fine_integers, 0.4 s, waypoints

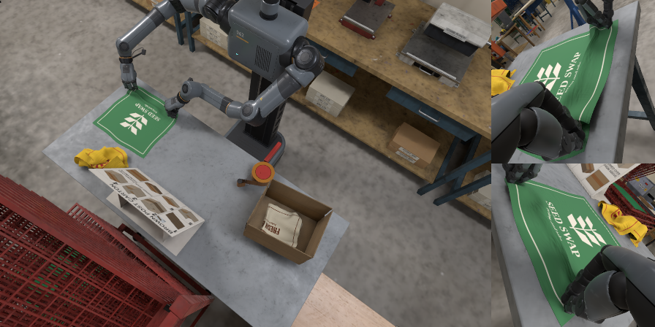R 367 -567 16, 0 1 -100, 80 60 1, 0, tips 15 44 123, 24 50 125, 6 50 124, -13 48 121. L 360 -293 16, 0 0 -100, -69 72 1, 0, tips 16 -43 124, 24 -50 125, 6 -48 125, -13 -48 121. Base. Camera 907 447 1299, -37 -19 -91, -58 81 7
36740,-56713,1629,14089,28076,102,0,1504,4388,12349,2372,4996,12475,560,4982,12430,-1263,4790,12127,36002,-29331,1640,11665,-29145,-89,0,1554,-4310,12357,2370,-4977,12468,560,-4790,12452,-1264,-4795,12122,0,0,0

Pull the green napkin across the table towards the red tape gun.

37038,-56453,1208,14135,28098,129,0,2019,7005,11161,2182,3218,11615,560,4236,12014,-1217,4786,12126,36378,-29635,1220,11674,-29148,-116,26,2009,-6983,11051,2272,-3295,11674,560,-4013,12022,-1322,-4830,12118,-15,0,3
